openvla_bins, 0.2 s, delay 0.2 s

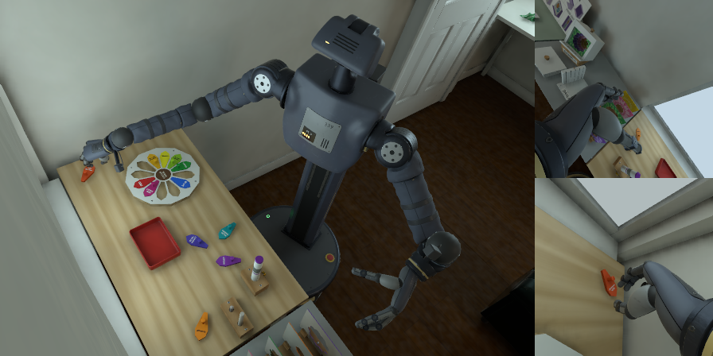R -650 -59 1529, -27 30 91, -95 7 -31, 26, tips 15 26 124, 24 67 125, 6 67 126, -10 40 66, -22 39 59. L 212 277 929, -93 12 33, -2 -96 30, 96, tips 15 12 123, 21 -106 124, 4 -106 125, -13 -107 122, -28 -104 102. Base. Camera 1317, 12 -61 -78

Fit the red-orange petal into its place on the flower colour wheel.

116 133 128 130 121 120 69 128 128 128 128 128 128 128 128 128 128 128 128 128 128 128 128 128 128 128 128 128 255 128 128 128 128 128 128 128 128 128 128 128 128 128 128 128 128 128 128
